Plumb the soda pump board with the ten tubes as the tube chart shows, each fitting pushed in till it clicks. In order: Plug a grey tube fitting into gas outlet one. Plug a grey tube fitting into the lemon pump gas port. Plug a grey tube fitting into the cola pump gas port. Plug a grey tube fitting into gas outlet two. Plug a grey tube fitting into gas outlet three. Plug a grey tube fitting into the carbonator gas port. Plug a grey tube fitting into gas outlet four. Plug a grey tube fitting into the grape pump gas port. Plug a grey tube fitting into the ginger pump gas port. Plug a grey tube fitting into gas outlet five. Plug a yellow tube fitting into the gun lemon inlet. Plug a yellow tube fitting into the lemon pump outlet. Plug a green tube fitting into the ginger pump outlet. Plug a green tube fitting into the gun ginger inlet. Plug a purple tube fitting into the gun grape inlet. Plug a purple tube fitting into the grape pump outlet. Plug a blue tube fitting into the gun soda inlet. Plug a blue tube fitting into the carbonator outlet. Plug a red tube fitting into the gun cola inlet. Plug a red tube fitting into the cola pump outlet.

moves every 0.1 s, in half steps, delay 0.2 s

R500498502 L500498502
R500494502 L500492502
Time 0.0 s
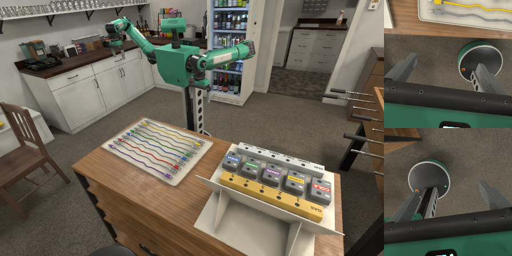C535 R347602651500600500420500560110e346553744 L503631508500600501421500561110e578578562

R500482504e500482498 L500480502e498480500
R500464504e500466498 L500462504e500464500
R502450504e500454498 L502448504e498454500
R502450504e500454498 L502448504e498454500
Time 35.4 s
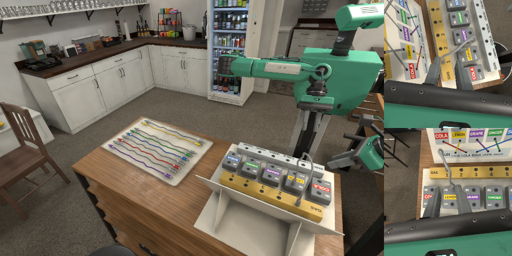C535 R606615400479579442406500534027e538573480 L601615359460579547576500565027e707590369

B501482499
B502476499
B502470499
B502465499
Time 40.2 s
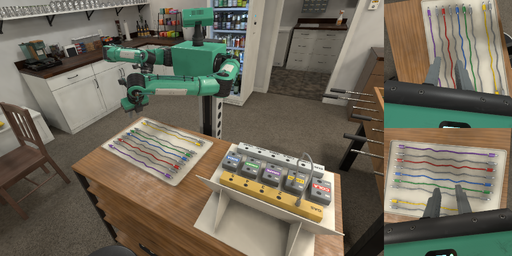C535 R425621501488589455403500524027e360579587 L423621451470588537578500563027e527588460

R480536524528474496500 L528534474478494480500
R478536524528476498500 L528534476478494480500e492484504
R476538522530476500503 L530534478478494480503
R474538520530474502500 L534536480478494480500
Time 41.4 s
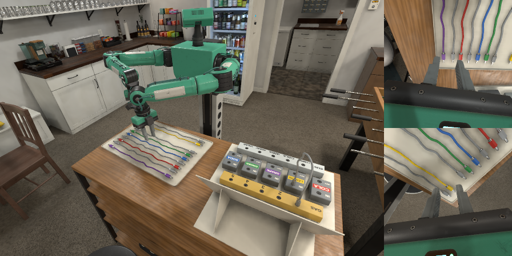C535 R407646512496599515405500468030e360588583 L442646437511599490568500573030e528583461

R462538504524474514500 L544538496482494478500
R462538500524476514500e524488460 L544540500482494478500
R462540498524476516500e530478454 L546540502482494478500
R462540494524474518500e536478448 L546542504482494476500
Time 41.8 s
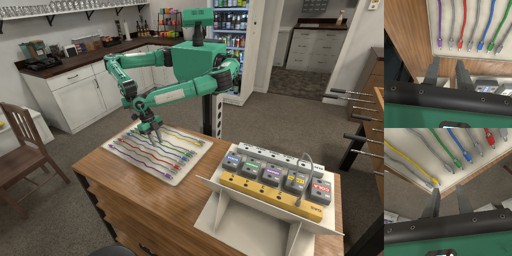C535 R399655513483593531413500451030e364589575 L451654435527593477565500576030e527583461

R460542492524474518500e538486448 L546542506482494476500
R460542488522474518500 L544542510482494476500
R460544488520474520500 L544544512482494476500
R462546486518474522500 L544546514484492476500
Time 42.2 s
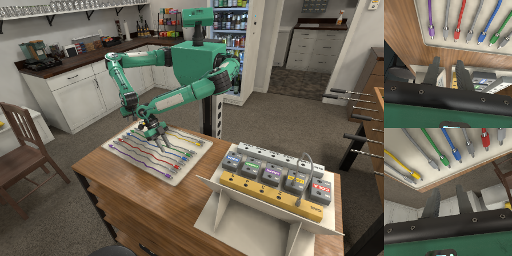C535 R390665511465583543423501436030e371586565 L460664436543584466562500579030e524586461

R462546482518476522500 L542546516484492478500
R468546480516478520500 L538544518484494480500
R474540482514480518500 L532540518488496480500e468526510
R482530486508484514500 L524530516492496484500e472522510
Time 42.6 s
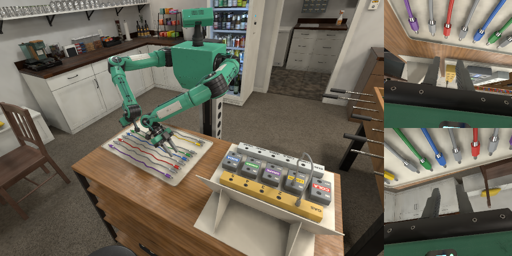C535 R382675508446570546436500423030e378592556 L469674438558570459558500582030e520592462

R486522490504488510500e522516478 L516520512494498490500
R494512496502494506500 L508510508
L504500504498500498500
hold
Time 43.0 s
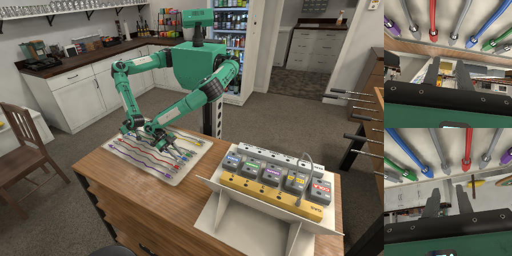C535 R377681504435562544444500417030e382595552 L473680440565562456556500583030e516594464

hold
hold
L500498502
hold
L498500502
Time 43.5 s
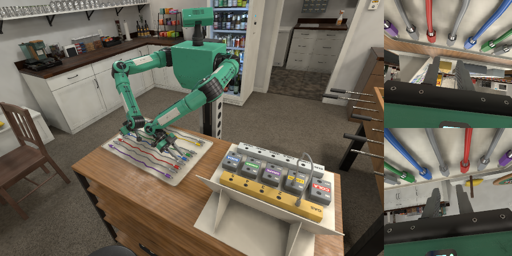C535 R378681504434562544444500417030e382596552 L474680441566561456556500583030e516595464

hold
hold
hold
R502508502500500500497 L502508502500500502497
R502518502 L502518500
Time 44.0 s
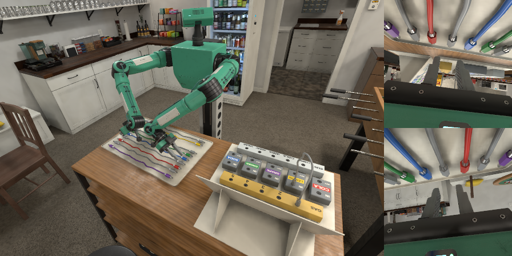C535 R378681504434562544444500417030e382596552 L473681441566561456556500583030e515595464

R502530502502498500500 L502530500
R502534502 L502534502
R500532502 L502532502
R500522502 L502524502
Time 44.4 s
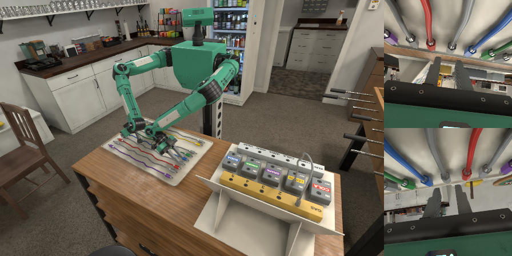C535 R378687504434561544445501417027e383600551 L473687441565562456556500583027e515599464

R502514502 L502516502
R502508502 L500508502
L500502502
hold
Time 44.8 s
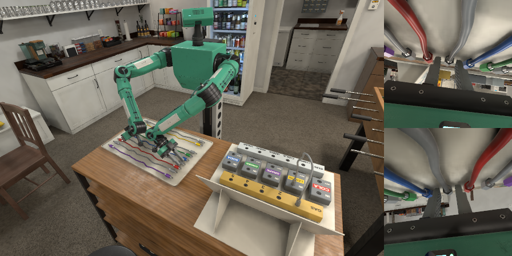C535 R378691504434561544445500417027e384603550 L473691441565562456556500583027e514602465

R500502502500500498473 L500500500500500500473
L500498500
hold
hold
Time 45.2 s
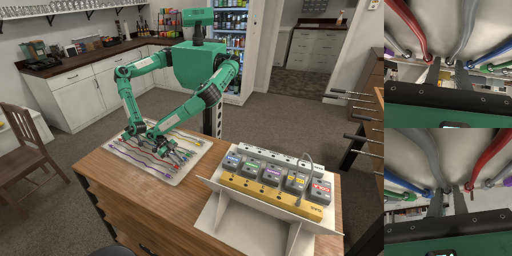C535 R378691504434561544445501417014e384603550 L473691440565562456556500583014e514603465

R502502504
hold
hold
hold
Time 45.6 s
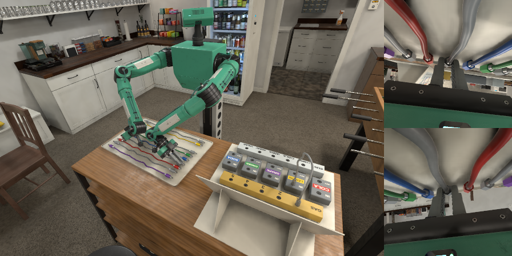C535 R378691504434561544445500417014e384603550 L473691440565562456556500583014e514602465

R502478498496498494500 L502474510502498506500
R502450490492496486500 L502448516508496512500
R502422478486496478500 L504422524512494522500
R504412472482494472500e470436532 L506414532516492528500
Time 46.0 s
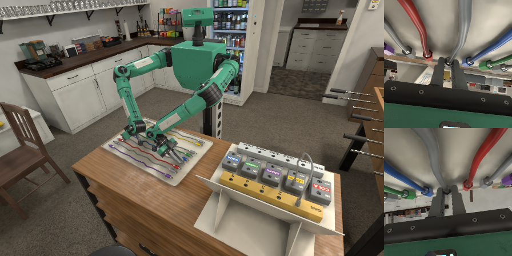C535 R378686503436565541446501416014e381599552 L473686442563566458555500584014e518598463

R504412468482494470500 L506412534518492530500
R506418466482492468500 L504420534520492532500e572450488
R506426466482492466500 L502426532520490532500e572462490
R506430466482492466500 L500428532518490532500e572474492
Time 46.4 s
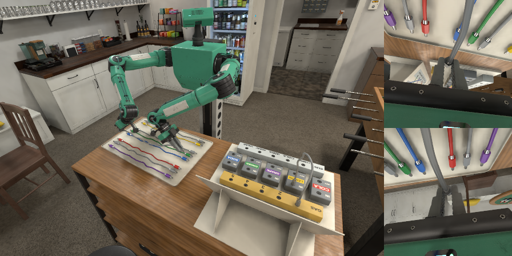C535 R379669496451582529451501413014e374587561 L474668448549582470550501586014e534586459

R510432466482492468500 L498432532518492534500e572480494
R516436466482492468500 L496436534518492534500e564482498
R520438466484492466500 L492438532516490534500
R522440468486492466500 L486438532516492534500
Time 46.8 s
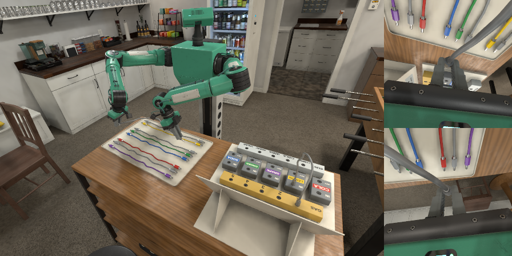C535 R380654488471594514456500410014e370581568 L474654455529595485545501589014e549581457

R524440468484494466500 L482440532516492534500
R530442468484492466500 L478442530514492534500
R534444470486492466500 L476444528514492534500
R536446472486492466500e502504494 L474444528514492534500
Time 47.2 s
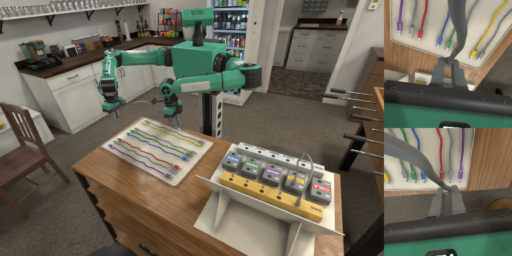C535 R385643482491600504461500408014e368581571 L471643460508600496540501592014e558580458

R538446472486492464500 L472446526514492534500
R538446474488492464500 L470446524512492534500e530500504
R540448478488492464500 L466448522510492536500
R544448480488492464500 L464446520510492536500
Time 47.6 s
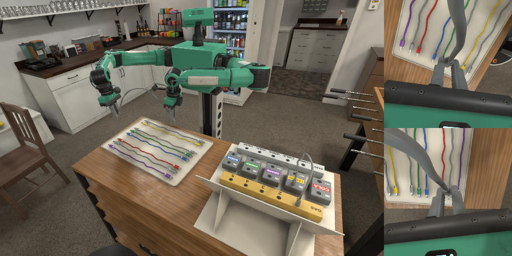C535 R393630474520598493467500406014e368582571 L464630466480598507533500594014e568580458

R544448482488492464500 L466448520512492536500
R546450484490492466500 L464448516510492536500
R542454488492494468500e508512486 L466454512508492532500
R538460490492494472500 L470460510506494528500
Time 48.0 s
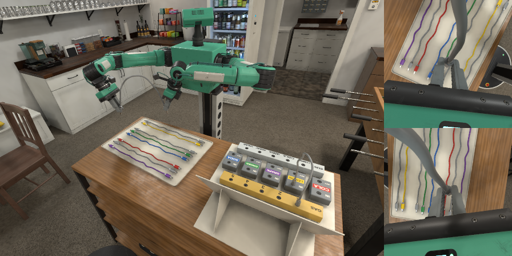C535 R402619470545588487473500404014e368586569 L457619470455589512527500596014e574582459

R528468494494496478500 L478468508506496522500
R520478498496496484500 L484478506504496516500
R510488502 L492488504
hold
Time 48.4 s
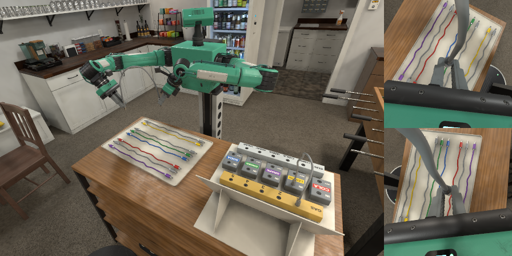C535 R408613468559579486477500403014e369588567 L452612471441579514523500597014e576584459

hold
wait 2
R502498502
B500503500
B500509500
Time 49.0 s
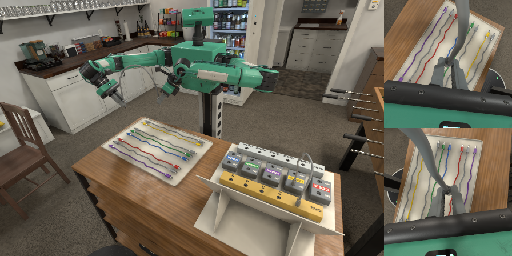C535 R409612468560579486477500403014e369588567 L451612471440579514523500597014e576584459

R502498502 B499515501
L506498498 B498521502
L506498498500500502500 B498528502
B498534501
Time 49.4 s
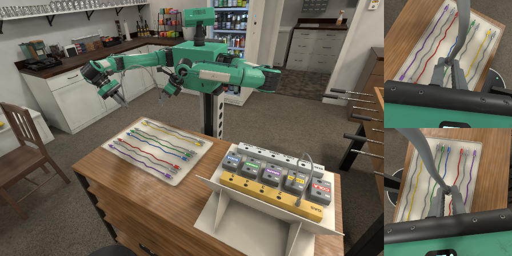C535 R414613465560578486477500403014e374588564 L456612468440579514523500597014e582584456

B498540502
B497545503
L504498502 B497550503
B497555503
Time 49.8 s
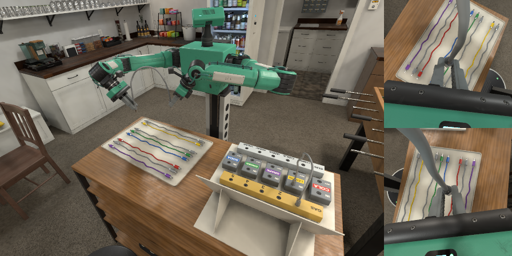C535 R429612456560579486478500403014e389588555 L471612460440579513522500598014e597585449

B497559504
B496563504
B495566504
B495569504
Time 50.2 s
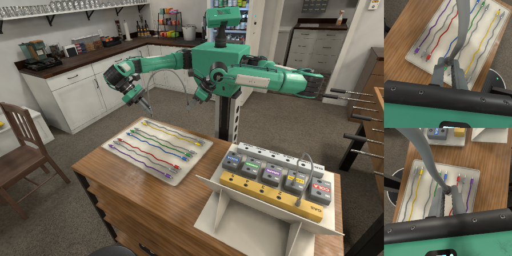C535 R452612443560579487479500402014e411588541 L495612447440579513521500598014e620584437

B496572504
B496573504
B495574504
B495575505
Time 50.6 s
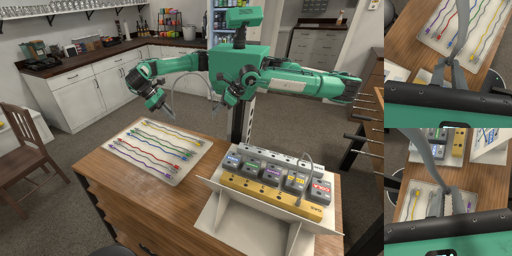C535 R480612427560579488480500402014e438588525 L523612432439579512520500598014e648584424

B495576505
B495575504
B495574504
B496571504
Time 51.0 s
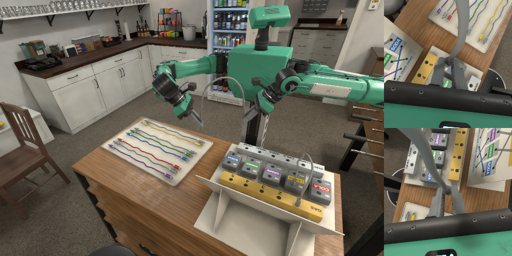C535 R511612411561579488481500402014e467588509 L553612416439579511519500598014e679585410

B496569504
B496567504
B496565504
B496560504
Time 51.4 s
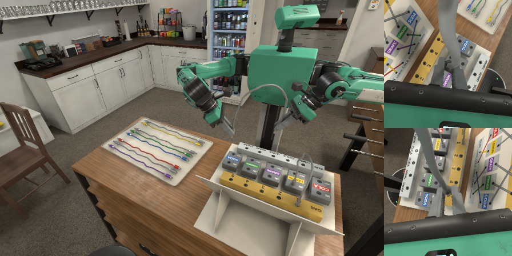C535 R539613396561579489482500402014e494588493 L581612402439579511517500598014e707585397

B496556503
B497551503
B497547503
B498541503
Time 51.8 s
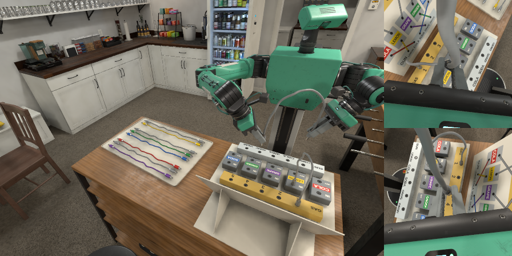C535 R563612384561579490483500401014e516588481 L605612391439579510516500599014e730584387

B498535502
B498529501
B498524501
B499517501
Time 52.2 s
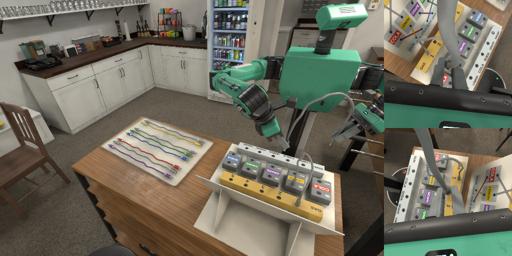C535 R577613377561579490484500401014e530588474 L620612383439579510516500599014e745584380

B500511501
hold
hold
hold
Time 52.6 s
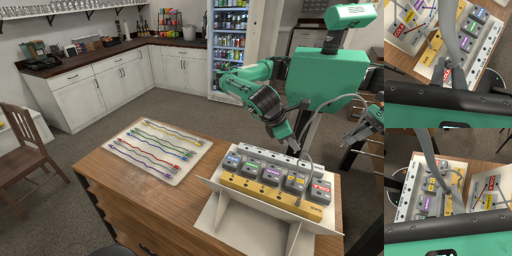C535 R582612374561579490484500401014e535588471 L625612381439579509516500599014e750584378

hold
hold
hold
hold
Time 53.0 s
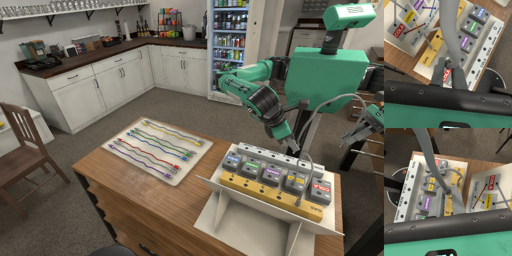C535 R582612374561579490484500401014e535588471 L624612381439579509516500599014e750585378

hold
hold
hold
hold
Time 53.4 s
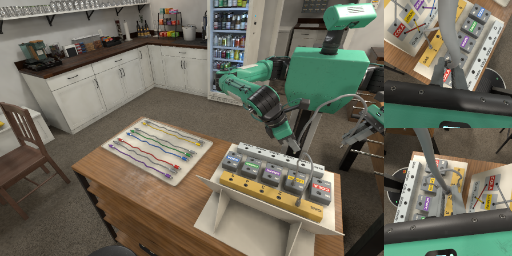C535 R582612374561579490484500401014e535588471 L624612381439579509516500599014e750585378

R500522502 L500522502500500494500
R498548502 L498548500498500488500
R496574500 L496574498498502486500
R496584498500502500500e498540500 L494586498498502484500e472518490
R498592500e500542500 L496594500498500484500e470522490
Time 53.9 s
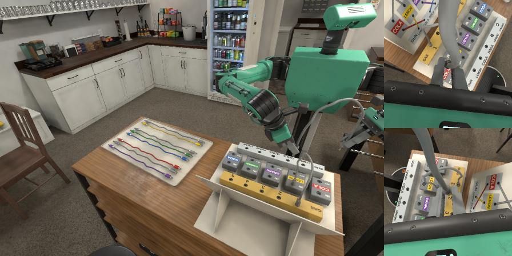C535 R582619374561579490484500401014e534593471 L624619381443582509516500599014e747587377

R500592502e502544498 L500592500496500486500e476522492
R500592502e504548498 L500594502498500490500
R500590502e506548496 L500592500498500492500
R500594502e508548496 L500594500498500494500
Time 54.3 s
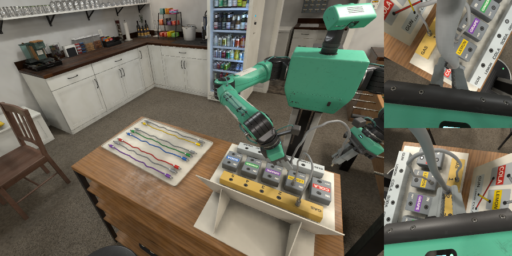C535 R581639373561579490483500401014e533602472 L623639380452588508517500599014e742591376

R500592502e510546496 L500592500498500496500
R500582502 L500582502498500496500
R500570502 L500570502
R500552504 L502554504
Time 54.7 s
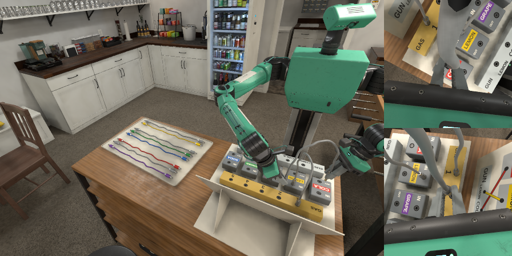C535 R581659373561579490483500401014e534612472 L623659380456589507517500599014e739599375

R500536504 L502536504
R500518502 L502516502
L500504502
hold
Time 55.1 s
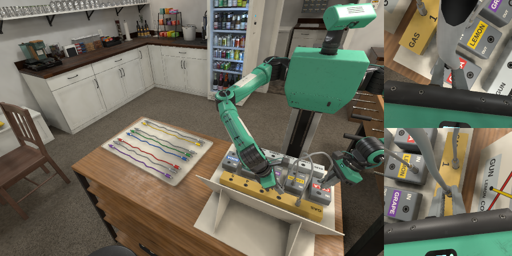C535 R581670373561579490483500401014e536617472 L623670380456590507517500599014e739604375

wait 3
R500496504
hold
R500496502
hold
